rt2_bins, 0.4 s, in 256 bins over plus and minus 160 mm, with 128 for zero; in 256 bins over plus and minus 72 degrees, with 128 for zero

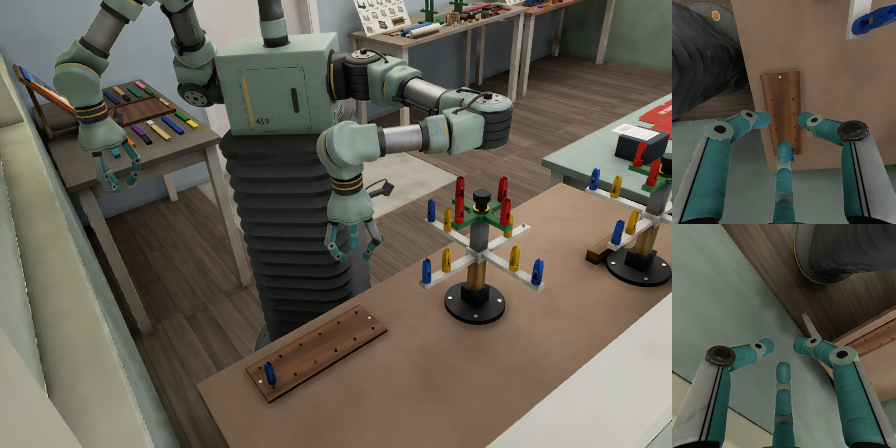R 370 -299 364, 0 0 -100, 37 93 0, 26, tips 0 -21 146, 18 10 146, -19 10 147. L 416 228 227, -1 0 -100, 35 94 0, 38, tips 0 27 147, 23 -13 147, -23 -13 147. Base. Camera 1203 400 829, -81 -21 -55, -18 98 -10

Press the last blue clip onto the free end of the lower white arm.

0 128 128 128 128 128 128 209 128 128 128 128 128 128 128 128 128 181 76 90 128 128 183 187 128 128 128 128 128 128 128 128 128 128 128 128
